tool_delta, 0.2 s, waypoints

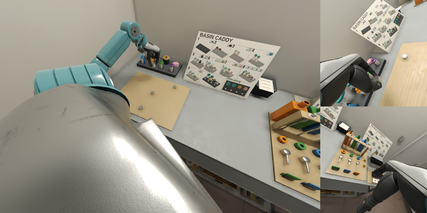R 547 277 -173, 0 100 0, 83 0 56, 96, tips 15 -12 123, 21 106 124, 4 106 125. L -37 394 596, 0 100 0, -83 0 -56, 10, tips 15 -28 125, 15 -62 126, 6 -45 62. Base. Camera 538, 0 82 57, 100 0 0

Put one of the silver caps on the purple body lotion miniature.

R500500500499500500500 L500485500500500499490t501492498i501508497m500500500 B500500500
